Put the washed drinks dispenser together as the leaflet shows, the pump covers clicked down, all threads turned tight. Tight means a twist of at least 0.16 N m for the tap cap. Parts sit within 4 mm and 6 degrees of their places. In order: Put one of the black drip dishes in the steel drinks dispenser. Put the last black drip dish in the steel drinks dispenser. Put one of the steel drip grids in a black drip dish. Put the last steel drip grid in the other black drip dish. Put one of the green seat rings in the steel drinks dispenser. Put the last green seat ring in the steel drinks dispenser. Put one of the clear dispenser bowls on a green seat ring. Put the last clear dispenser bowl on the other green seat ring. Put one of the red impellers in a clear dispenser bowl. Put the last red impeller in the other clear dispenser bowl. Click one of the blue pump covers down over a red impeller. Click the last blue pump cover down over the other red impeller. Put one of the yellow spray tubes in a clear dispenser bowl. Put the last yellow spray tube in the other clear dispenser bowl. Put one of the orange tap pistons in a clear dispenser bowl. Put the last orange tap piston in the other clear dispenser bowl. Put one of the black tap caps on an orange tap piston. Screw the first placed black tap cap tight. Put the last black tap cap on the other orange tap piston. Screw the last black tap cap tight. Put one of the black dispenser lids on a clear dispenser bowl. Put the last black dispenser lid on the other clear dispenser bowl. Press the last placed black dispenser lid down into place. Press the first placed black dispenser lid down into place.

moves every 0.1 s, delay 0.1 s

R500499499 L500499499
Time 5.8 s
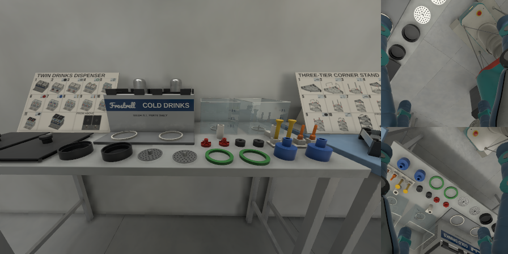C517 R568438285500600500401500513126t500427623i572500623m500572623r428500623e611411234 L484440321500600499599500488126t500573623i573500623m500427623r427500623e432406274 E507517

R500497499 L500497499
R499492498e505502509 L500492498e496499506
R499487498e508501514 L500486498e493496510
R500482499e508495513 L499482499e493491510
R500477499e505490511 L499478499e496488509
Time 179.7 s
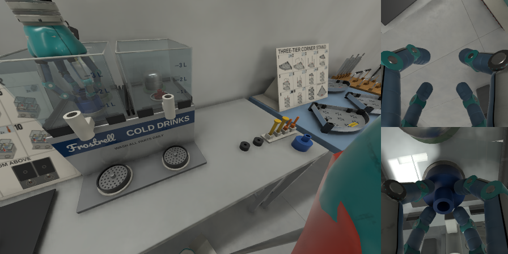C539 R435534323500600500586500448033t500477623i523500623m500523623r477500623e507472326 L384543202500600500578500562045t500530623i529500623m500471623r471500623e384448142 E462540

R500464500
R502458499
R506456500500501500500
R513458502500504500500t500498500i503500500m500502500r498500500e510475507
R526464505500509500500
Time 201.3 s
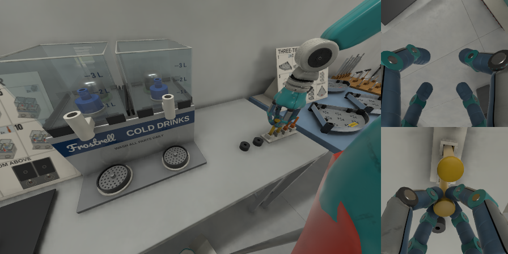C539 R576572342500600500473500404008t500489623i510500624m500510624r489500623e615461321 L384543202500600500578500562045t500530623i529500623m500471623r471500623e384448142 E462540

hold
Ri489500494m500487493
Rt500508496r511500494
Ri488500494
R500497500m500486493
R500489500i488500493m500486492r512500493
R500478500501499500500t500509495i487500493
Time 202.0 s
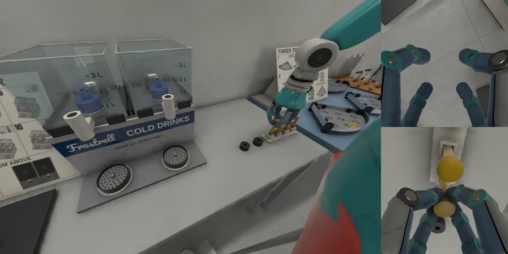C539 R576572342500600500473500404007t500489623i510500623m500510624r489500623e615461321 L384543202500600500578500562045t500530623i529500623m500471623r471500623e384448142 E462540

R499466500501497500500
R496456499500495500500m500485492
R489451498500491500500i486500492r513500493
R483451497500489500500t500510495m500484491
R475453497500488500500i485500491r514500492
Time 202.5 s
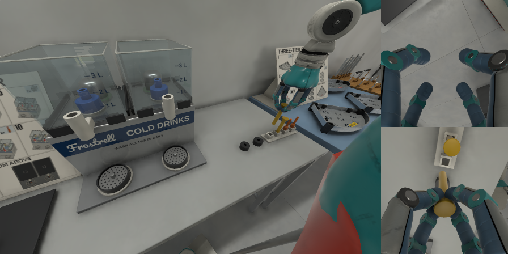C539 R573553342500600501480501402007t500490623i510500623m500510624r490500623e618449314 L384543202500600500578500562045t500530623i529500623m500471623r471500623e384448142 E462540

R469456496499487500500
R464461495499487500500
R459465494500487500500
R455469494500487500500
R454473494500487500500
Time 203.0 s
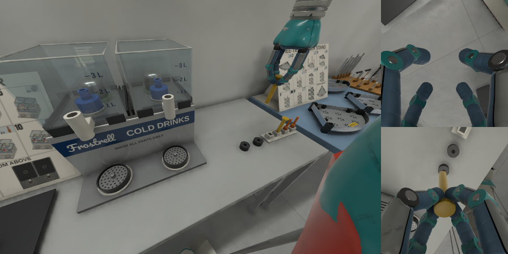C539 R556531340500600501504501400007t500490623i510500623m500510624r490500623e617446314 L384543202500600500578500562045t500530623i529500623m500471623r471500623e384448142 E462540

R453476493500487500500e475513530
R452476492499487500500
R451475493500488500500
R452476492500488500500
R453476491500487501500
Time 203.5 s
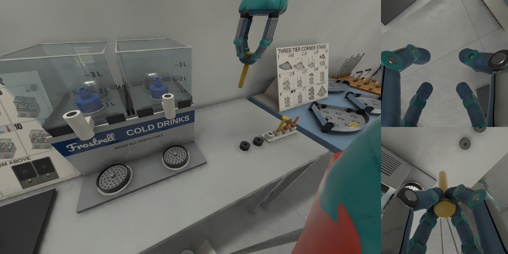C539 R530517336500600500528500404007t500490623i510500623m500510624r490500623e602453330 L384543202500600500578500562045t500530623i529500623m500471623r471500623e384448142 E462540

R453476491500487501500
R453475490500487500500
R453474489500488500500
R453474489500488500500e449493511
R454474488500487500500
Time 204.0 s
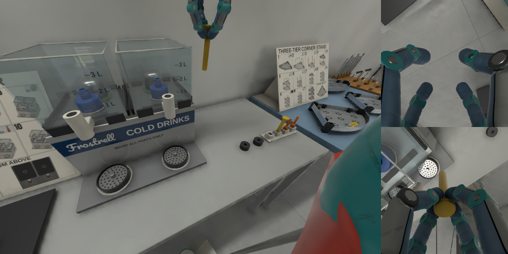C539 R505504331500600500550500413007t500490623i510500623m500510624r490500623e576455341 L384543202500600500578500562045t500530623i529500623m500471623r471500623e384448142 E462540

R454475488500487500500
R453476488500487501500
R451479489501487501500
R450483491501487501500
R448489493500488500500e450495488
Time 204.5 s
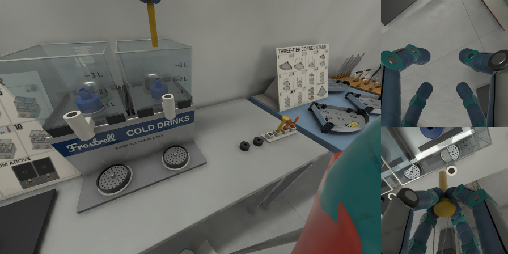C539 R479492325500600500569500428007t500490623i510500623m500510624r490500623e548451342 L384543202500600500578500562045t500530623i529500623m500471623r471500623e384448142 E462540

R447495495500488500500e450496484
R447503497501487501500
R448510499501488501500
R451515502501492501500
R454516503501496501500
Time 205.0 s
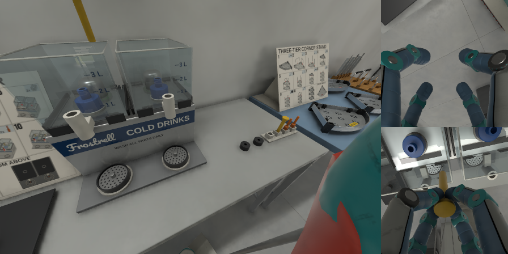C539 R448492322501600500585499447007t500490623i510500623m500510624r490500623e516452331 L384542202500600500578500562045t500530623i529500623m500471623r471500623e384448142 E462540

R465515502
R477516501
R490523501
R498531501
R501530500
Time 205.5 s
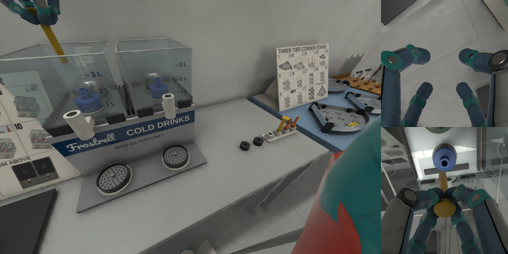C539 R434503323500600500586500449007t500490623i510500623m500510624r490500623e507459325 L384543202500600500578500562045t500530623i529500623m500471623r471500623e384448142 E462540

R501523499e502510503
R500511498
R501502499
hold
hold
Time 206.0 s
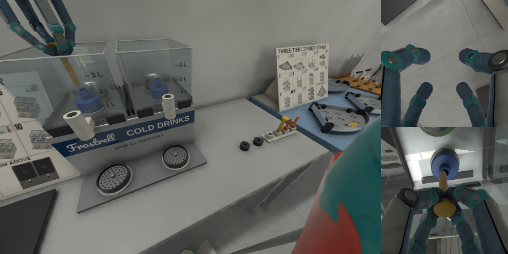C539 R434512323500600500586500449007t500490623i510500623m500510624r490500623e507462326 L384543202500600500578500562045t500530623i529500623m500471623r471500623e384448142 E462540

R500500500500500499500
R500502499499500497500
R501503499499500497500
R501502499500500497500
hold
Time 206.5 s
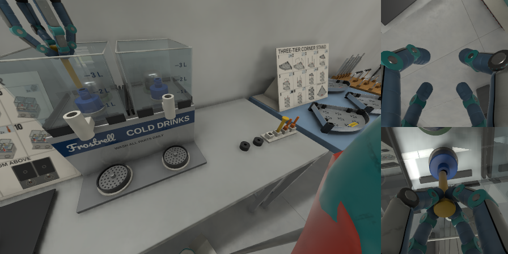C539 R434513323503600499586497449007t500490623i510500623m500510624r490500623e506462324 L384543202500600500578500562045t500530623i529500623m500471623r471500623e384448142 E462540

hold
hold
R501500500
R500502499
R500503498
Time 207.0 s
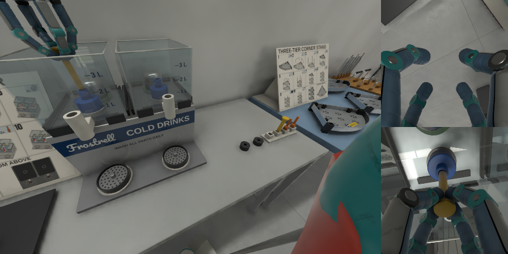C539 R435514323504600500586496449007t500490623i510500623m500510624r490500623e505463324 L384543202500600500578500562045t500530623i529500623m500471623r471500623e384448142 E462540

R501504498
R501504499
R501504500
R500504500
R500504499
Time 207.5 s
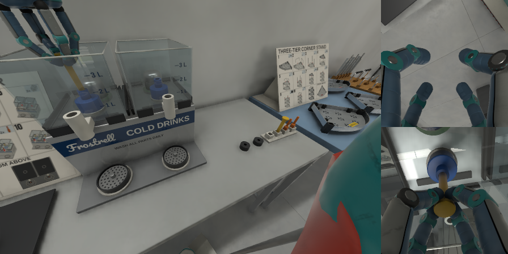C539 R435517323504600500586496449007t500490623i510500623m500510624r490500623e505464324 L384543202500600500578500562045t500530623i529500623m500471623r471500623e384448142 E462540

R501504499
R501504499
R501504500
R500504499
R500503499
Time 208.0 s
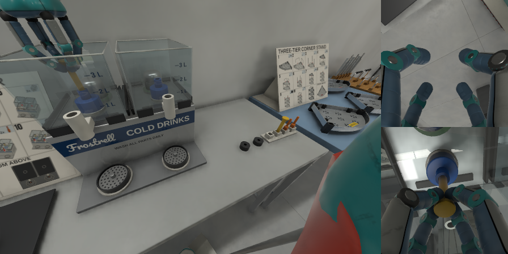C539 R435520323504600500586496449007t500490623i510500623m500510624r490500623e505466324 L384543202500600500578500562045t500530623i529500623m500471623r471500623e384448142 E462540

R501499500
R501498500
hold
hold
hold
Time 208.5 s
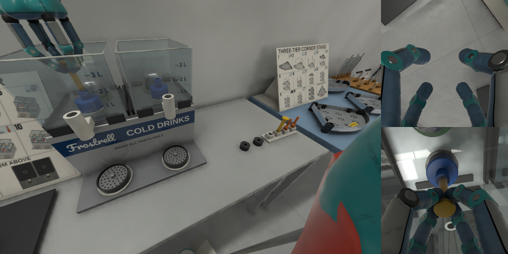C539 R435520323504600500586496449007t500490623i510500623m500510624r490500623e505466324 L384543202500600500578500562045t500530623i529500623m500471623r471500623e384448142 E462540

hold
Rt500508496i489500494m500487493r510500495
Rt500503499i496500498m500496498r504500498
Rt500499500i501500500m500501500r499500500
Rt500498500i502500500m500502500r498500500
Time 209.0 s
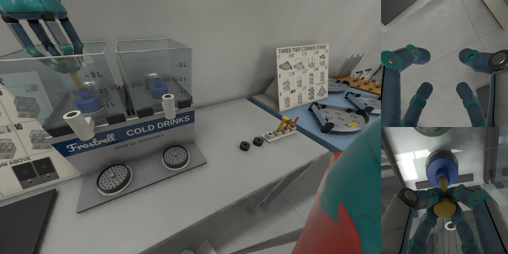C539 R434520323504600500586496449007t500489623i510500623m500510624r489500623e505466324 L384543202500600500578500562045t500530623i529500623m500471623r471500623e384448142 E462540

Rt500497500i503500500m500503500r497500500
Rt500496500i504500500m500504500r496500500
Rt500490500i510500500m500511500r490500500
Rm500510499
hold
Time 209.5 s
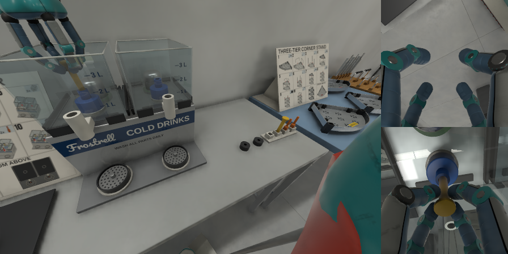C539 R434520323504600500586496449023t500481623i518500623m500518624r482500623e505466324 L384543202500600500578500562045t500530623i529500623m500471623r471500623e384448142 E462540

Rm500503500
Rm500501500
hold
hold
R501489499
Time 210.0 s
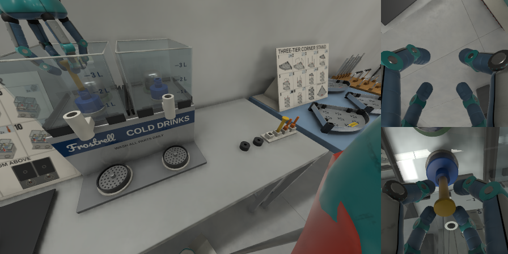C539 R434520323504600500586496449032t500477623i522500623m500522623r477500623e505466324 L384543202500600500578500562045t500530623i529500623m500471623r471500623e384448142 E462540

R502480499
R508475501500501500500
R516475503500502500500t500498500i502500500m500502500r498500500
R529476507500507500500
R541479510500511500500i502500500
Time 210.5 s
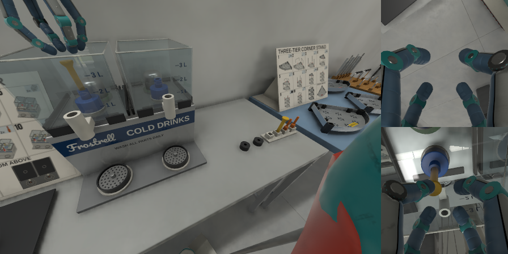C539 R439509324504600500584496446034t500476623i523500623m500523623r477500623e508462327 L384543202500600500578500562045t500530623i529500623m500471623r471500623e384448142 E462540

R548481511500513500500e547490527
R550482511500513500500e547488523
R551485511500513500500
R551489511499514500500
R551493511499514500500
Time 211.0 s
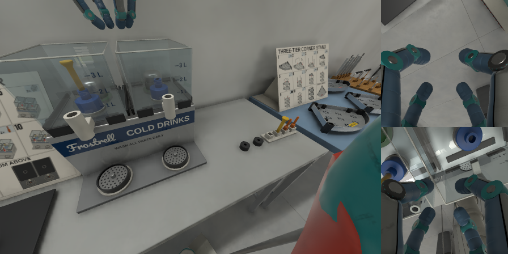C539 R465501330503600500569498428036t500475623i524500623m500524623r475500623e532456339 L384543202500600500578500562045t500530623i529500623m500471623r471500623e384448142 E462540

R552497510500513500500
R552502509500513500500
R552505508500513500500
R552509508500513500500e553497497
R551512508500514500500
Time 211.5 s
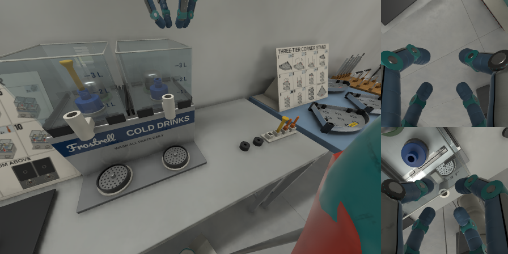C539 R492502336502600499549499413036t500475623i524500623m500524623r475500623e560456344 L384543202500600500578500562045t500530623i529500623m500471623r471500623e384448142 E462540

R550515508500514500500
R550517507500513500500
R549520507500513500500
R548521506500513500500
R547522505500513500500
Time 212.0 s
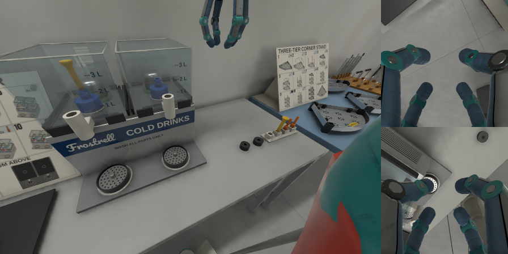C539 R519512340501600499525499403036t500475623i524500623m500524623r475500623e589455337 L384543202500600500578500562045t500530623i529500623m500471623r471500623e384448142 E462540

R546523505500513500500
R545525506500513500500
R544527505500513500500
R544528505500513500500
R543529504501514500500
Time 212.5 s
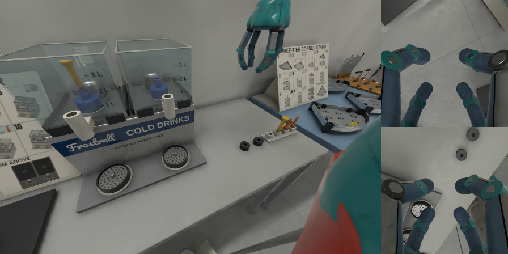C539 R544526343501600499501499400036t500475623i524500623m500524623r475500623e609452324 L384543202500600500578500562045t500530623i529500623m500471623r471500623e384448142 E462540

R542531504501514500500
R541532504500513500500
R541532504500513500500
R541533503501513501500
R540533503501512501500
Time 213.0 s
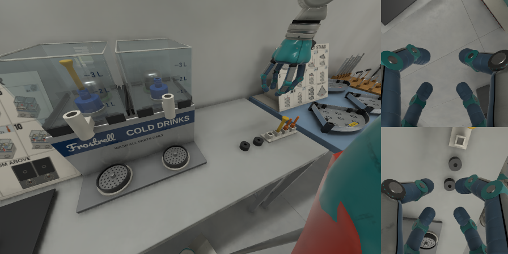C539 R568546346500600500474500403036t500475623i524500623m500524623r475500623e617449314 L384543202500600500578500562045t500530623i529500623m500471623r471500623e384448142 E462540

R539533503501510500500
R536531503
R531528503500502500500
R521522502
R510515501
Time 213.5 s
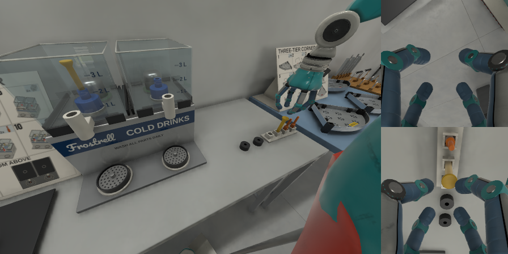C539 R585561348500600500464500407036t500475623i525500623m500524623r475500623e618451314 L384543202500600500578500562045t500530623i529500623m500471623r471500623e384448142 E462540

R503508500
hold
hold
hold
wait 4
R498505498
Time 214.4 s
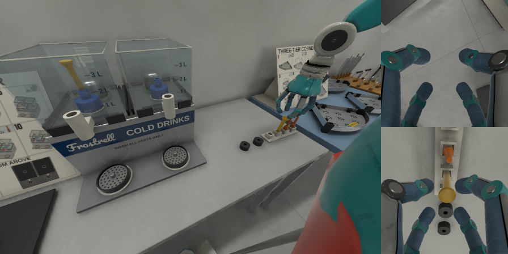C539 R586564348500600500465500406036t500475623i525500623m500524623r475500623e617453316 L384543202500600500578500562045t500530623i529500623m500471623r471500623e384448142 E462540

R497512496500500499500
R498516496
R500514498
R500508499
hold
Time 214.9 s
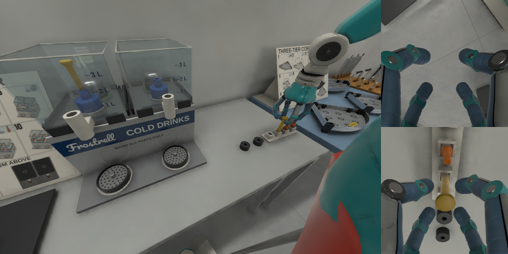C539 R585570347501600500465500406036t500475623i524500623m500524623r475500623e616458318 L384543202500600500578500562045t500530623i529500623m500471623r471500623e384448142 E462540

R500500500
Rt500505500i495500500m500496500r504500500
Rt500506500i494500500m500495500r505500500
Rt500506500m500495500r505500500
Rt500506500i494500500m500495500r505500500
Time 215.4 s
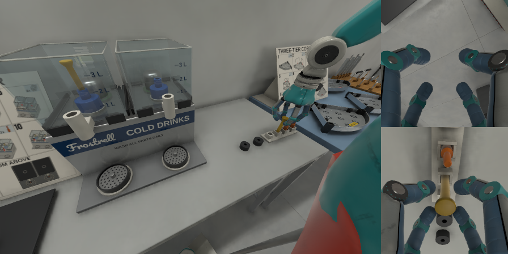C539 R585571347501600500465500407029t500479623i521500624m500522623r478500623e616458319 L384543202500600500578500562045t500530623i529500623m500471623r471500623e384448142 E462540

Rt500506500i494500500m500495500r505500500
Rt500506500i494500500m500495500r505500500
Rt500506500i494500500m500495500r505500500
Rt500506500i494500500m500495500r505500500
Rt500506500i494500500m500494500r505500500
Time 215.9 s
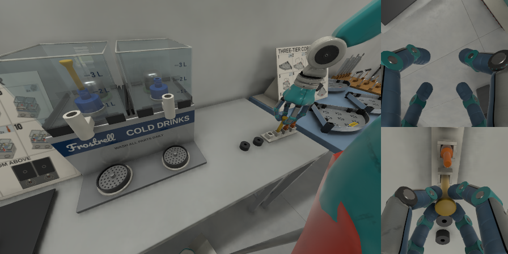C539 R585571347501600500465500407013t500489624i513500624m500515624r485500623e616458319 L384543202500600500578500562045t500530623i529500623m500471623r471500623e384448142 E462540

Ri493500499m500496499r506500499
Rt500502499i497500499m500497499r502500500
Rt500506496i492500495m500491495r507500496
Rt500510494i486500492m500485492r512500493
Rt500512493i483500490m500482490r516500491
